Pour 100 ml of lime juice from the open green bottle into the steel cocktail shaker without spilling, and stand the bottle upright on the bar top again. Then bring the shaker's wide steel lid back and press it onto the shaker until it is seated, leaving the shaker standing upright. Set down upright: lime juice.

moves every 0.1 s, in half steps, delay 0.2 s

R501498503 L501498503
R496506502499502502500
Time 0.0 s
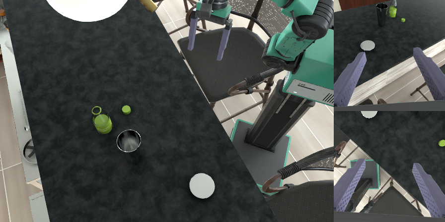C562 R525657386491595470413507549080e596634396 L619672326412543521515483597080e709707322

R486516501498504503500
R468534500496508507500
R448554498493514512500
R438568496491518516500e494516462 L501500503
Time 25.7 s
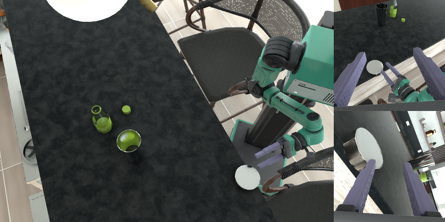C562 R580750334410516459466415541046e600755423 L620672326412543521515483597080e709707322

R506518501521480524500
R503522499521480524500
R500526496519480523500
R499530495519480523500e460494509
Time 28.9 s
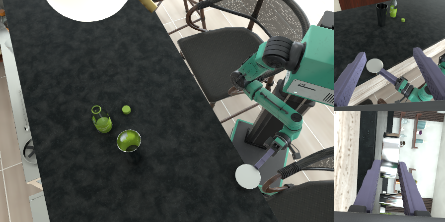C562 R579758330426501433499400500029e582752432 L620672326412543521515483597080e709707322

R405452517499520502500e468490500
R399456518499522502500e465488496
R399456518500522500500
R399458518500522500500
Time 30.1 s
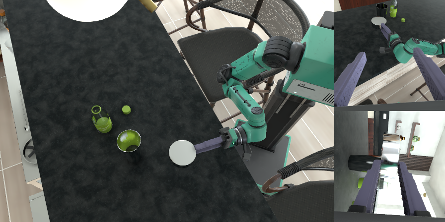C562 R518729340404500472500400500029e565746429 L619672326412543521515483597080e709707322

R404456518499522502500e474488464
R404458518500522500500e474484462
R404458518500520500500e473480459
R409460517500520500500e473480459
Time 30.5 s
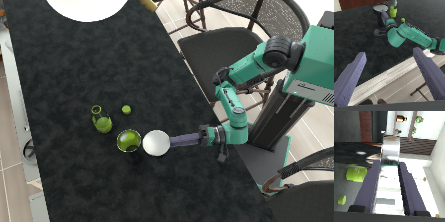C562 R499721343401500486500400500029e560744422 L619672326412543521515483597080e709707322

R418468517499518502500e476478461
R442490513501512503500
R468512507502506501500
R489524503
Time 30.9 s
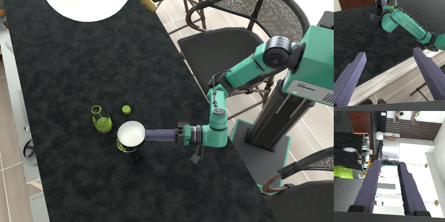C562 R477713347400500503500400500029e554739414 L619672326412543521515483597080e709707322

R499526502
R503516502
hold
hold
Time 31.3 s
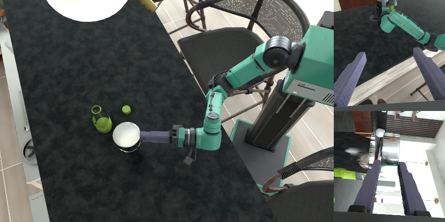C562 R474718347400500504500400499029e554739413 L619672326412543521515483597080e709707322

hold
hold
R503498502
R504498500
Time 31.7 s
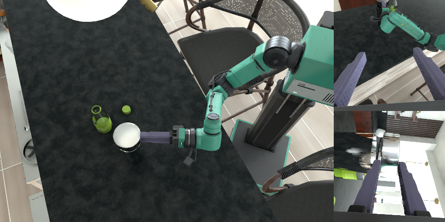C562 R474718347400500504500400499029e554739413 L619672326412543521515483597080e709707322

hold
R503498502
hold
hold
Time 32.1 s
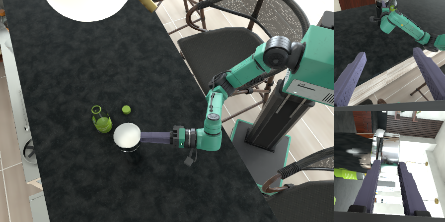C562 R474718347400500504500400499029e554740413 L619672326412543521515483597080e709707322

hold
R501502503
R501506503
R502508501
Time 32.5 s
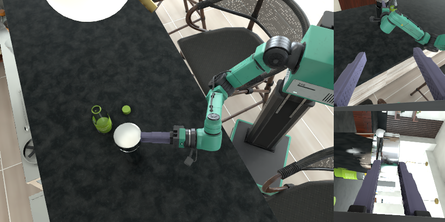C562 R474718347400500504500400500029e554740413 L619672326412543521515483597080e709707322

R502508501
R502508501
R502508501
R501508503
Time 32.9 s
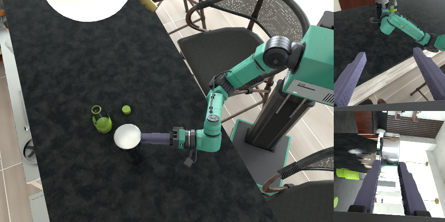C562 R474721347400500504500400499029e555740413 L619672326412543521515483597080e709707322

R501508503
R502508504
R503508502
R503508502
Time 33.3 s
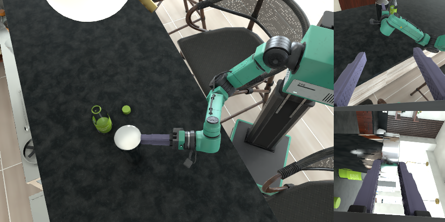C562 R474723347400500504500400500029e555741414 L619672326412543521515483597080e709707322

R501508503
R501508503
R502508501
R503508502
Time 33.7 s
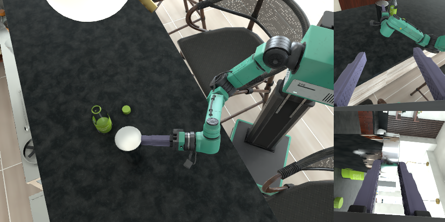C562 R474725347400500504500400500029e556741414 L619672326412543521515483597080e709707322

R502508504
R501508503
R502508501
hold
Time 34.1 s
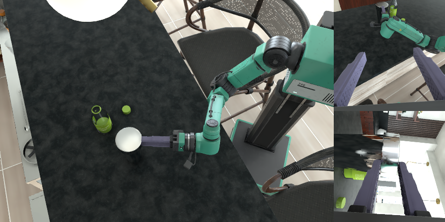C562 R474727347400500504500400499029e557742414 L619672326412543521515483597080e709707322

hold
hold
R502498504499500502517
hold
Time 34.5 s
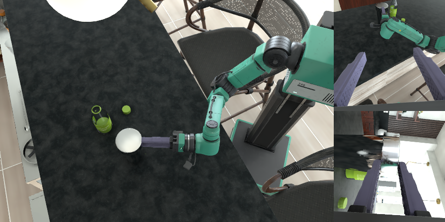C562 R474729347400500504500400499029e557742414 L619672326412543521515483597080e709707322

hold
hold
R502498501
hold
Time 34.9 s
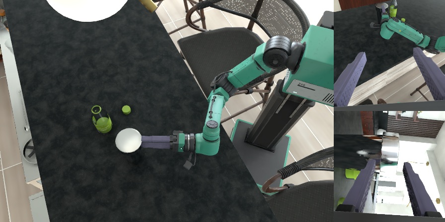C562 R474729347400499504501400500046e557742414 L619672326412543521515483597080e709707322

R506498501
R518496501499500497500
R520490502501502491500
R512478503499502481500
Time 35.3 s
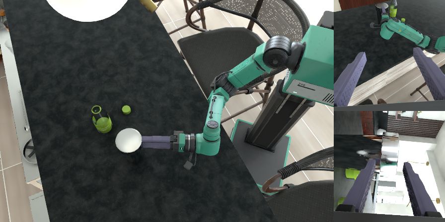C562 R475729347400500504500400500046e557742414 L619672326412543521515483597080e709707322

R506468501499500474500e485486478
R503462502497500468500
R498460503497500466500
R496464502498500464500e496484442
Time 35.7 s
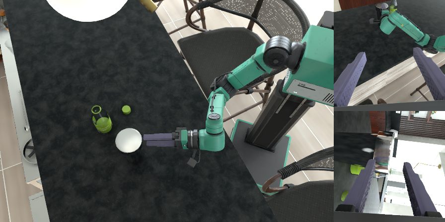C562 R477724347401515505485401500046e556741412 L619672326412543521515483597080e709707322

R491474504499500465460e503484435
R482484503498500467460e503478435
R473492503498500467460e499470437
R467500504497500466460e497460438
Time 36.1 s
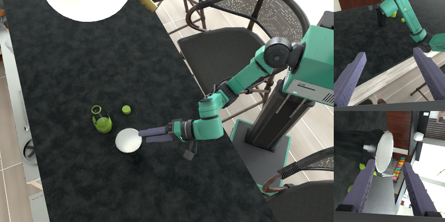C562 R475718347409540504460409502046e555737401 L619672326412543521515483597080e709707322

R466502506497500466486e494452443
R467502504497500466500e489442447
R467502504498500467500e486434453
R469500505499500469500e485428459
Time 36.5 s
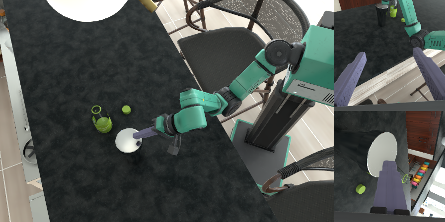C562 R468718347423563504437422503000e554729388 L619672326412543521515483597080e709707322

R476504505499500474500e485434470
R485510503499500481500e488452484
R491514504499500490500e495476493
R498518503e503500495
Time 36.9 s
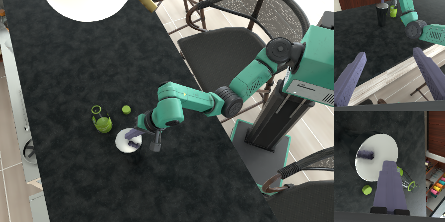C562 R462719348439579503421439504000e551715379 L619672326412543521515483597080e709707322

R502514504500500500500e506508497
R503506502e505502496
hold
hold
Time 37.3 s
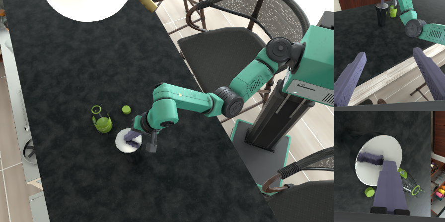C562 R461723348441581502419441504000e551713378 L619672326412543521515483597080e709707322

hold
R501500503
R501506503
R502512504
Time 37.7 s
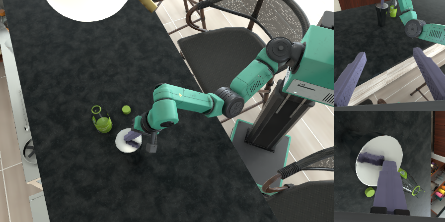C562 R461723348441581503419441504000e551713378 L619672326412543521515483597080e709707322

R503512502
R503516502
R502520501
R502524501
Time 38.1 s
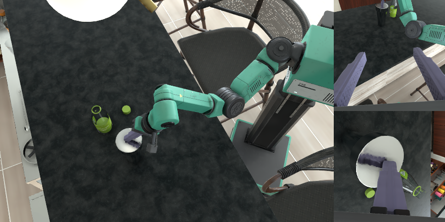C562 R461724348440580502420440504000e552714378 L620672326412543521515483597080e709707322

R500528500
R500528500
R500530500
hold
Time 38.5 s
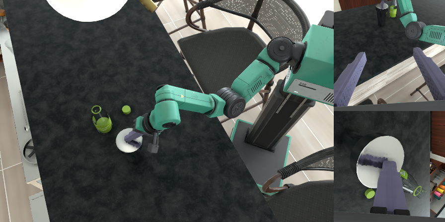C562 R461724348439579502421439504000e552715378 L620672326412543521515483597080e709707322

R500532500
hold
hold
R497520501
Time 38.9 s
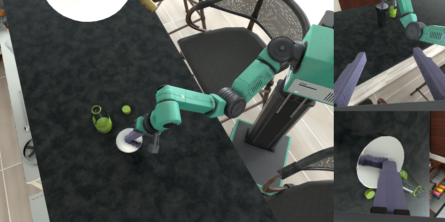C562 R461725348438579502422438504000e552716378 L621672326412543521515483597080e709707322

R497504501502500489500
R496472500
R498438499502500492540
R511412502501498494540
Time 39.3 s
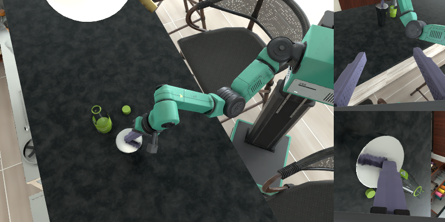C562 R461724348440580502420440504000e552714378 L620672326412543521515483597080e709707322

R530408504500498496540
R557430501500500500540
R571456497500500500540e536510465
R557478498501500498528e540508463
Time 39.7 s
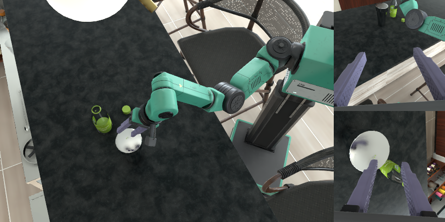C562 R464707347444583503417444503051e549701376 L619672326412543521515483597080e709707322

R538488499e535502472
R518496501
hold
hold
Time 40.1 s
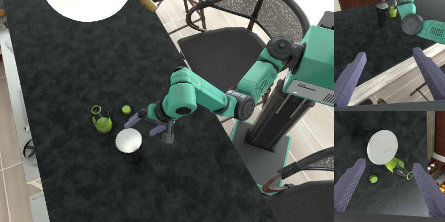C562 R475702346444583503417444503080e557703369 L619672326412543521515483597080e709707322

hold
hold
hold
hold
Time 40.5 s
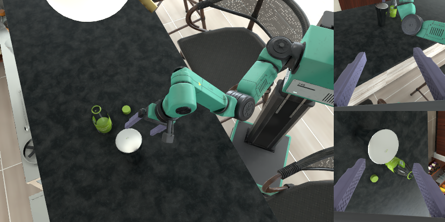C562 R475703347444583503417444503080e557703369 L619672326412543521515483597080e709707322

hold
hold
hold
hold
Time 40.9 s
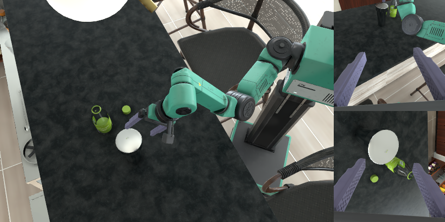C562 R475703346444583503417444503080e557703369 L619672326412543521515483597080e709707322

hold
hold
hold
hold
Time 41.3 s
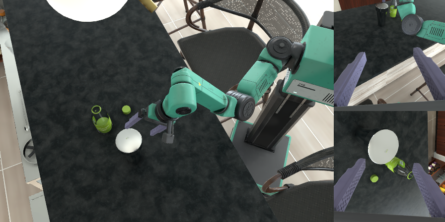C562 R475703347444583503417444503080e557703369 L619672326412543521515483597080e709707322

hold
hold
hold
hold
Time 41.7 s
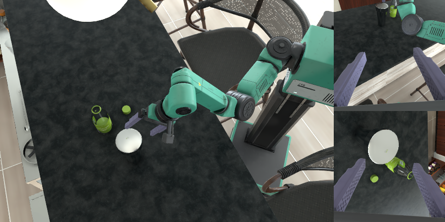C562 R475703346444583503417444503080e557703369 L619672326412543521515483597080e709707322

done
